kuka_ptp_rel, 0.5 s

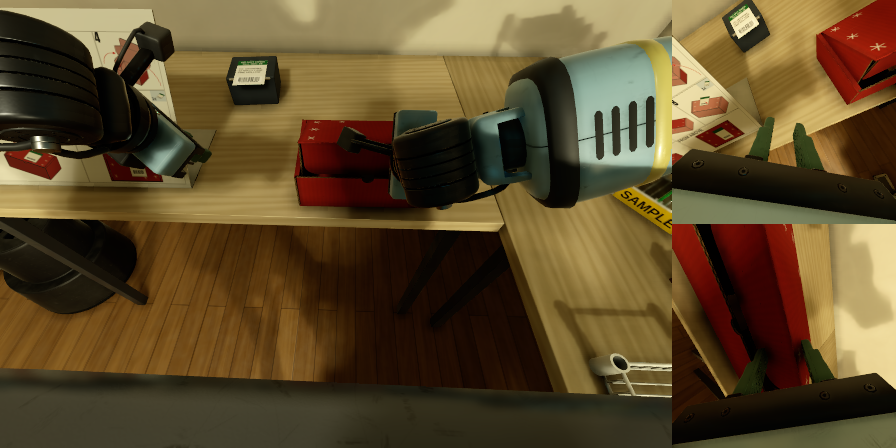R joints 140 25 -117 119 -137 75 19, 572 -87 922, 78 0 -62, 62 0 78, 48. L joints 151 54 -115 131 -116 70 42, 521 226 967, 62 -1 -78, -50 -77 -39, 28. Torso joints 353. Base. Head 2 56. Camera 203 3 1242, 56 2 -83, 4 -100 0

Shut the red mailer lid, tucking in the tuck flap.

R: PTP_REL {A1 0.86, A2 0.89, A3 6.44, A4 -11.13, A5 33.16, A6 -3.61, A7 -22.23}
R: GRIP(78.1)
L: PTP_REL {A1 -0.01, A2 -0.01, A3 0.08, A4 0.08, A5 0.00, A6 0.10, A7 0.06}
